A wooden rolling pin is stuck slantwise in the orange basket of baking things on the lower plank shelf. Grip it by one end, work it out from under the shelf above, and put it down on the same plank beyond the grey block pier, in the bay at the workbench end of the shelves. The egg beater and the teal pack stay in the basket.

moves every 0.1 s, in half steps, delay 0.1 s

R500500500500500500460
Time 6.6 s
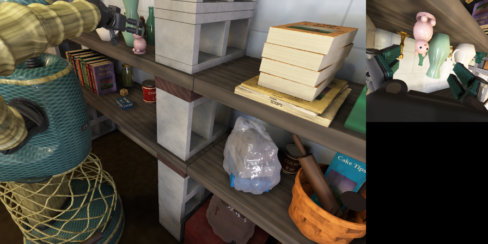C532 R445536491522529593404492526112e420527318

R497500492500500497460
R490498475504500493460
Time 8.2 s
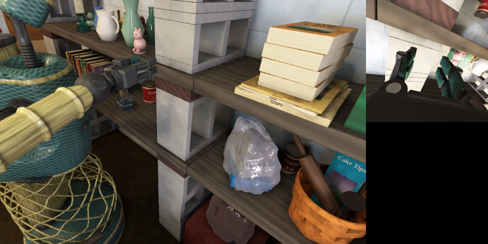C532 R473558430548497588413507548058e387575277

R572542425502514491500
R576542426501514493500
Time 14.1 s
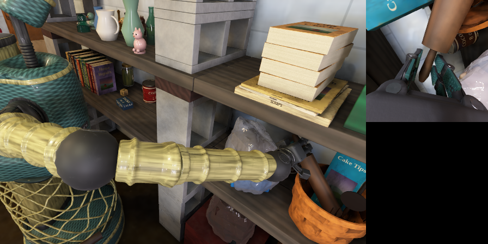C532 R612613399572519567445575537032e460569327

hold
hold
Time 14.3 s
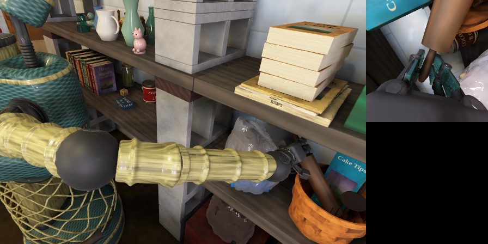C532 R612614399572519567445575537022e460569327

R499496501
R497482503501500499500
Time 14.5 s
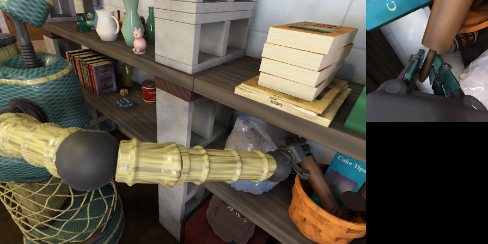C532 R612614399572519567445575537022e460570327

R492464506503500494500
R481446509502498489500
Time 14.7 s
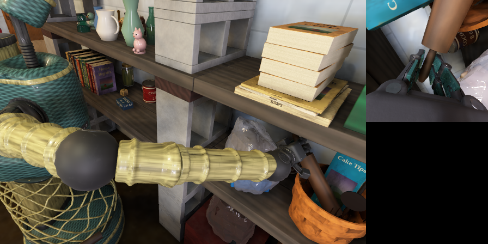C532 R611612400572518567446575538022e459569327

R466440510502496483500
R447446511503494476500
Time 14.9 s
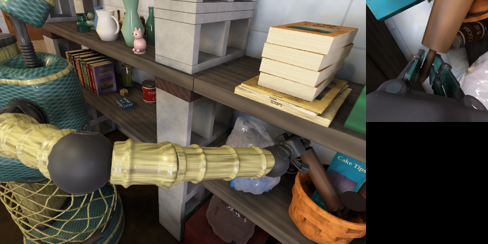C532 R609606401572514568449577539022e458569325

R425458510503490470500
R413472510497484470500
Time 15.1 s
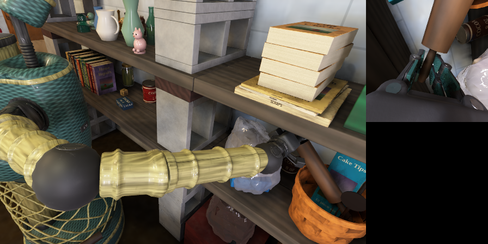C532 R603601402572507570455581538022e454572318

R407482510489478474500
R403490512483474474500
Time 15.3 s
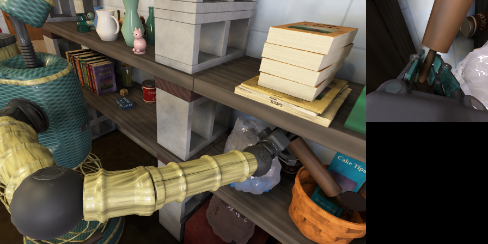C532 R593598403568501574461585535022e448578310

R399494510482474475500
R393500502483476477500
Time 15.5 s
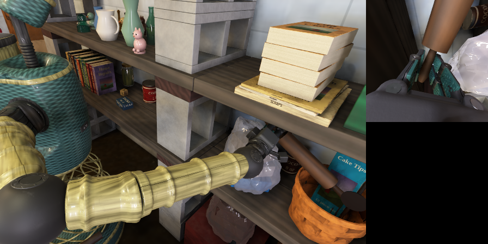C532 R583598404561499579467591526022e443578305

R389504497485478478500
R386506494486480479500
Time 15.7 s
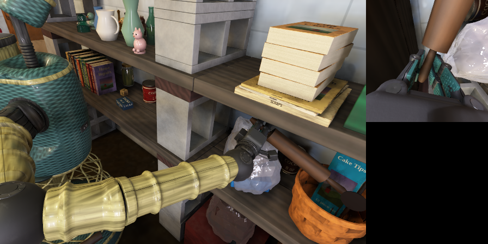C532 R568598403553499585473595517022e434578298

R388508492489482482500
R396508492491484483500
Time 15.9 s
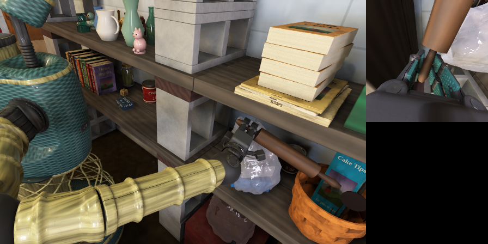C532 R559599403549499587477596514022e430578295

R408512491492486488500
R432512495494488492500
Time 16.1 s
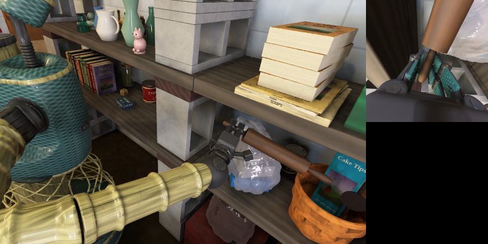C532 R548600402545499589481598510022e423579290

R455506496495492493500
R480504498
